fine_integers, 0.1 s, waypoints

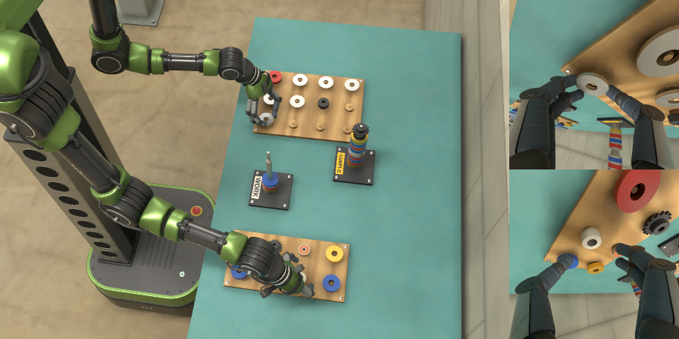R 622 -289 63, 23 41 -88, -70 70 14, 62, tips 0 -40 146, 12 39 147, -12 39 147. L 452 222 25, 26 -41 -88, 70 70 -12, 33, tips 0 24 144, 12 -30 147, -12 -22 145. Base. Camera 672 -815 1604, -13 47 -87, 99 16 -6
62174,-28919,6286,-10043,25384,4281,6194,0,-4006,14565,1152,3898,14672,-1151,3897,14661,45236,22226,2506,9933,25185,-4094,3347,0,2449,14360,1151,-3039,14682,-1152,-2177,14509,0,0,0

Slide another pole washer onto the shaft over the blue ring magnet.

62174,-28959,6222,-10042,25381,4284,6245,0,-3999,14570,1152,3925,14671,-1152,3941,14649,45406,21463,6682,9938,25188,-4098,1868,0,724,13762,1151,-678,14033,-1152,-1188,14142,-22,-30,0
